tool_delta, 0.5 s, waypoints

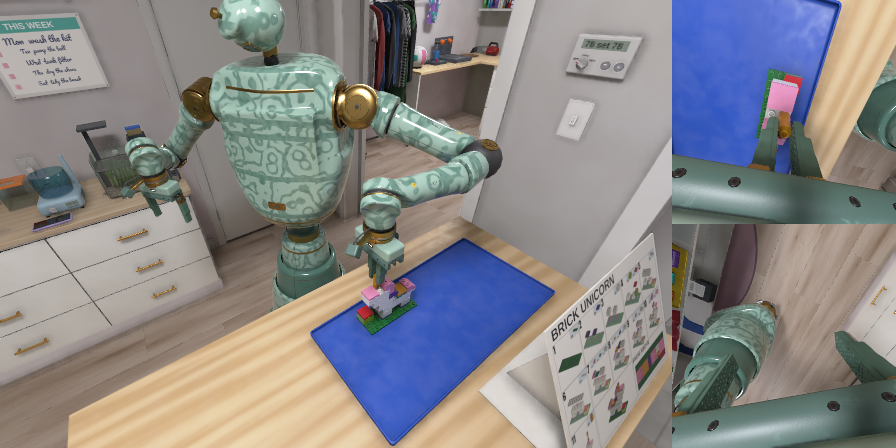R -538 538 796, 1 100 3, -95 0 32, 110. L 79 526 502, 1 100 -1, -56 1 83, 14. Base. Camera 686, -2 60 80, 100 3 0

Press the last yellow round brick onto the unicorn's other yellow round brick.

R500500500 L499500505500500500486 B500500500
